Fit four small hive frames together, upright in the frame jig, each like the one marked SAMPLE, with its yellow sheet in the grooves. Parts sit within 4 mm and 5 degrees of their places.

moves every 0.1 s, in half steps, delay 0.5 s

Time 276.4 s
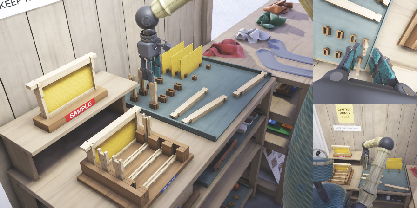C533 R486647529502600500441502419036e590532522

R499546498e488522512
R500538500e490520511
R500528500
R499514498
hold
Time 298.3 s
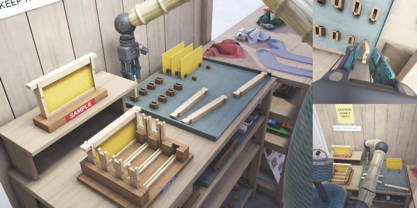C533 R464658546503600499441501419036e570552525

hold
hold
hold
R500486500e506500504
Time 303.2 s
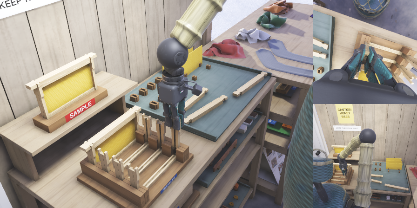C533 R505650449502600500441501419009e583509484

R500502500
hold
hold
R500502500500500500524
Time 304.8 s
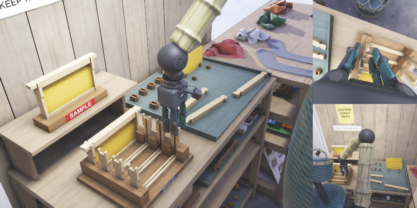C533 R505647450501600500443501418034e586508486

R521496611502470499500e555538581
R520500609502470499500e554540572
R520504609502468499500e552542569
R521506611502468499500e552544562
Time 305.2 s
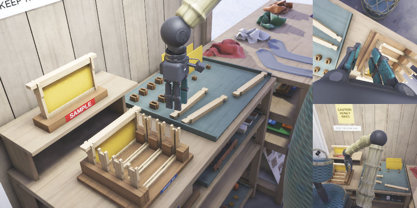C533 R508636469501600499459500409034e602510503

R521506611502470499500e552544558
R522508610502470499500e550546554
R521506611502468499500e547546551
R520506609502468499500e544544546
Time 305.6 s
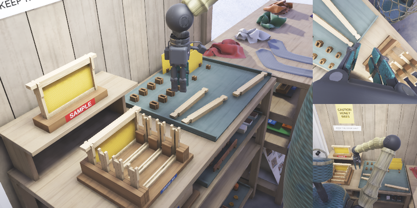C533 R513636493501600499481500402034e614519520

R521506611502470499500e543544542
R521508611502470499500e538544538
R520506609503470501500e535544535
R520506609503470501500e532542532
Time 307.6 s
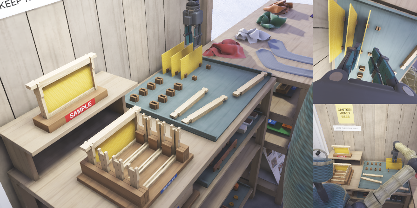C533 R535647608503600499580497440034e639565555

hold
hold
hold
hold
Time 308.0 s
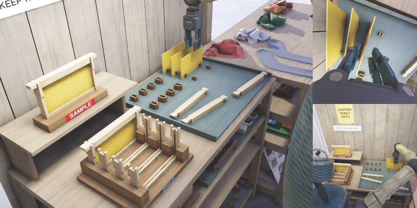C533 R535652610503600500581498441034e638567556

hold
R499498498
R499496498
hold
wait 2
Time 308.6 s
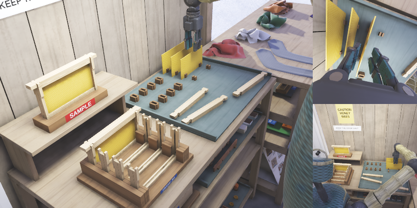C533 R535653610503600500581498441034e638567556

R499508498
R501518497
R501532497
R501540497500498500500e501520508
R501536497
R499524498
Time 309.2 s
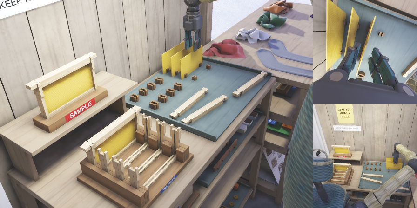C533 R535652610503600500581498441034e638567556

R499510498
hold
hold
R499498498500500500466
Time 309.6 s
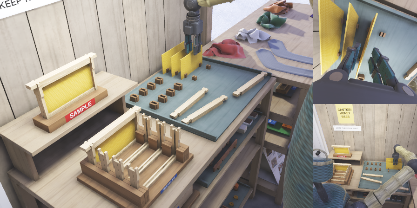C533 R535660610503600500581498442034e637570557

hold
hold
hold
hold
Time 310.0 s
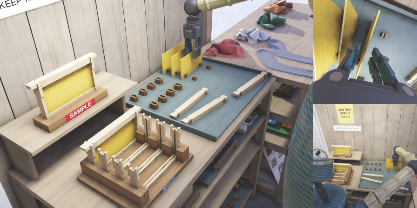C533 R535662610503600500581498442034e637570557

hold
hold
hold
R499484498
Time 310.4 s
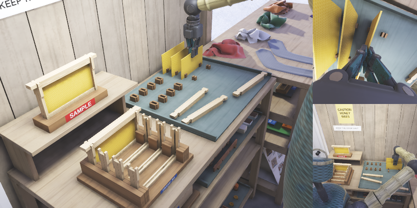C533 R535662610503600500581498442002e637570557

R499468498
R498442495
R497422488
R493410470e516468486
R489412450
R483432427
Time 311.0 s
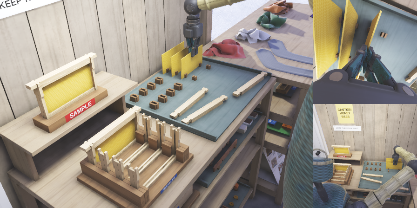C533 R535659610503600500581498442002e637569557

R476454406
R473472394e506470484
R474482391e503476488
R474486391498500501500e497476488
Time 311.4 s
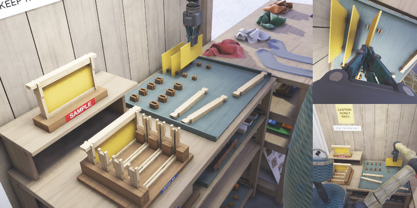C533 R534642604502600500581498442002e640562554

R472486392e492472486
R470486388e486472484
R471486390e481472482
R474486391e479470481
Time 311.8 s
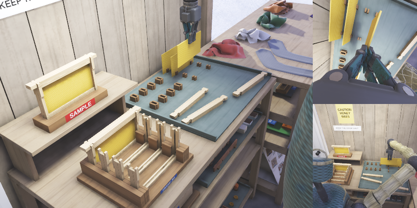C533 R529634583503600501581498442002e641555550

R474488391e475470483
R471486390e471470480
R471486390e468468477
R472486392e465468476
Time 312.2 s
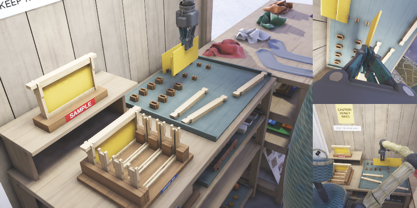C533 R523631560502600501581499442002e639548546

R474486391e463468475
R474488391e459468472
R472486392e456468469
R471486390e454468466
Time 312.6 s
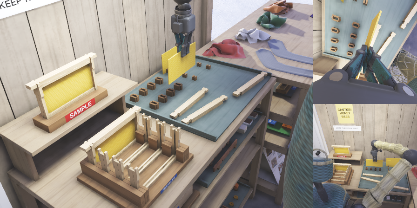C533 R517629536502600501581499442002e633541542

R474486391e453468464
R474486391e451468463
R473486394e450470461
R472486392e448472455
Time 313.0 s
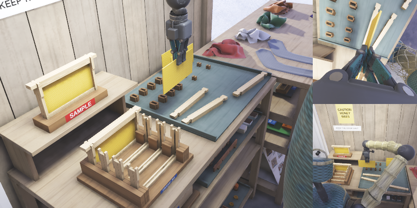C533 R512626513502600501581499442002e624534535

R473486394e449472453
R474486391e446472452
R472486392e445474450
R472488392e446478447
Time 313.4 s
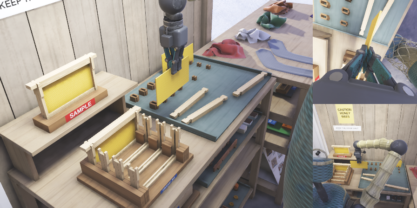C533 R506623490502600502581499442002e613526526

R472488392e446480443
R473490394e446480441
R472494392e445482439
R474502398e446488441
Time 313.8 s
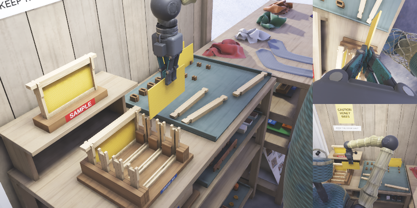C533 R500620467502600502581499442002e601520515

R476510406e447494445
R482524434e456500460
R490538463e467508480
R498538486
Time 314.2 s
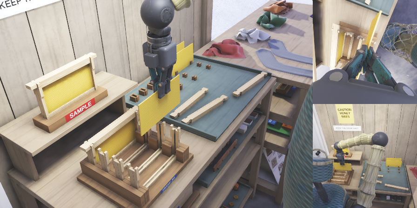C533 R495618444502600502581499442002e589515501

R499528498
R501514502
R500506500
hold
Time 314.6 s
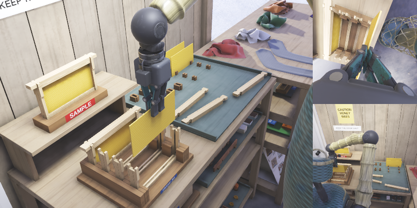C533 R491623429502600502581500442002e579515492

hold
hold
hold
hold
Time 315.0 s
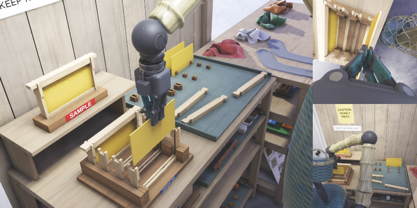C533 R491627428502600501581499442002e577516492

R500500500
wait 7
R502504499500502500500
R503508501
R500510500500502500500
R500512500
R500516500
R500518500
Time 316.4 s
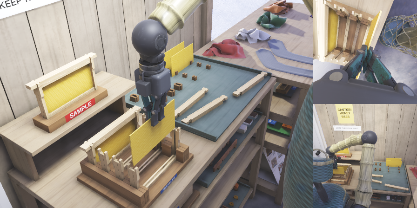C533 R491628428502600502581499441002e577516492

R500516500
R500514500
R502508499
hold
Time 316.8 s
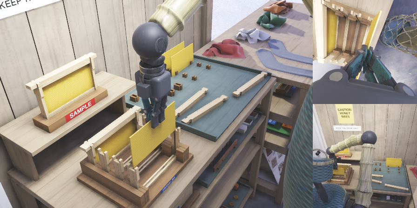C533 R491630429502600502580499440002e576517491

R500500500
hold
hold
hold
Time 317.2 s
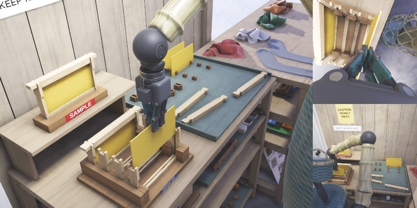C533 R491634429502600502580499440002e574517491

R499510498
R499522498
R500538500e482514504
R500548500
R500554500
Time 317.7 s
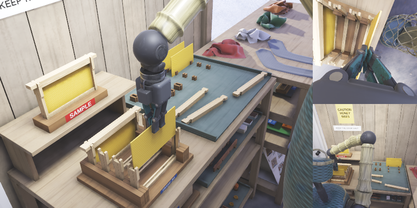C533 R491634429502600502580499440002e574518491

R501554497
R501554497
R500550500
R501538502e481516502
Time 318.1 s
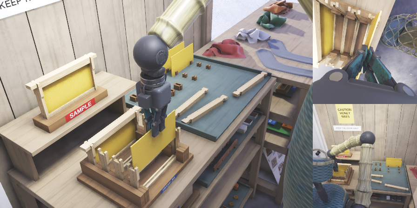C533 R491640429502600502580499440002e571520491

R500524500
R500518500
R500514500
R502508499
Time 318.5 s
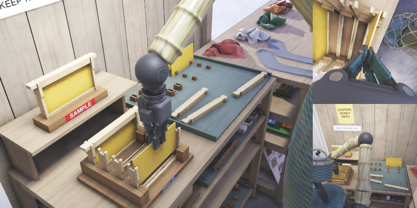C533 R491652428502600502580499440002e565523489

hold
R500506500
hold
R500506500500500500528
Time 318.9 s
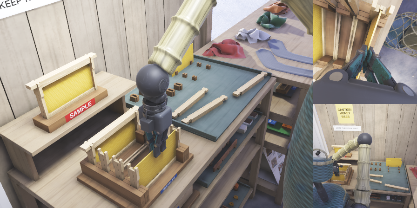C533 R491657429502600502580500440002e562525489

hold
hold
hold
R500496500
R500486500
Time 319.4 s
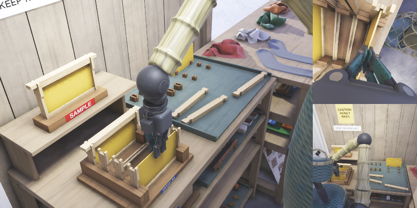C533 R491657429502600502580500440002e562525489

R502472504
R505452522
R509440546
R513446575e562492562
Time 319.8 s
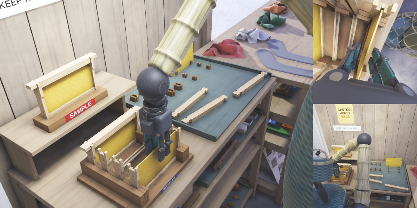C533 R491658429502600502580500440034e562525488

R517460598
R517476608
R520484609
R520488609e562516567
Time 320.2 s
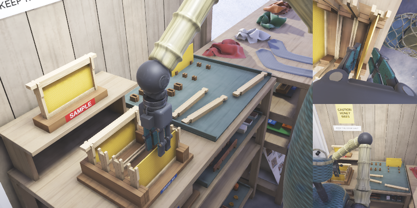C533 R491651432501600502580500440034e570522493

R521492611
R520498614
R518498610
R518496610e558524553
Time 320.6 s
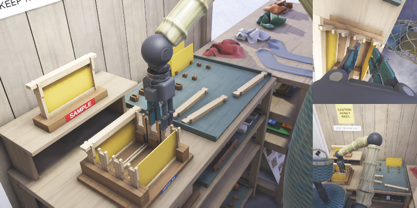C533 R495643453501600501580500440034e584522507

R520496609e558528551
R521498613
R519496612
R517494608e549526537
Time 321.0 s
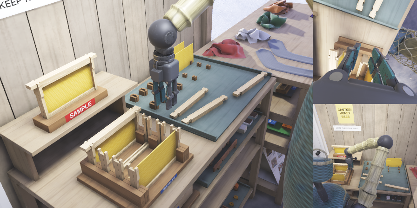C533 R499641477502600501580499440034e597527521

R519496607
R519498612
R519496612
R518496610502498499500e537530530
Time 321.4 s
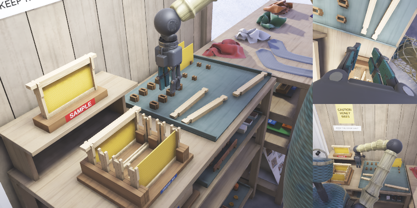C533 R504641502502600500580499440034e610533531

R518496610e534532529
R519496612e530528524
R518496610e524526520
R517496608e519526518
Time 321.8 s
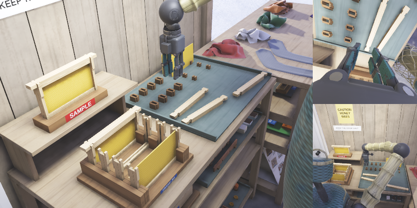C533 R508640526502600500580499440034e620538538

R518496610e516524517
R519496612e512524517
R518496610e506524515
R520498609e502526514
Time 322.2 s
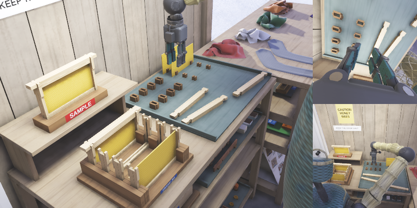C533 R512639550502600500581498441034e626545544

R518496610e498528514
R518500610e489528514
R518506610e484530514
R516518606e479536516
